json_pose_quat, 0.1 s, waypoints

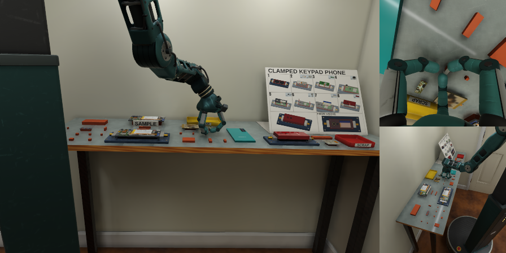R 501 109 7, 0 0 -100, -78 63 -1, 17, tips 0 -16 135, 16 9 136, -14 8 137. Base. Camera -163 -530 296, 64 72 -28, 75 -66 3
{"arm": {"position": [0.501, 0.109, 0.007], "rotation": [0.001, -0.430, 0.903, -0.003], "gripper": 0.017, "thumb": [0.000, -0.016, 0.135], "index": [0.016, 0.009, 0.136], "middle": [-0.014, 0.008, 0.137]}, "base": [0.000, 0.000, 0.000]}

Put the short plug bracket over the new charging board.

{"arm": {"position": [0.499, 0.109, 0.027], "rotation": [0.001, -0.425, 0.905, 0.002], "gripper": 0.002, "index": [0.011, 0.006, 0.133], "middle": [-0.009, 0.005, 0.133]}}
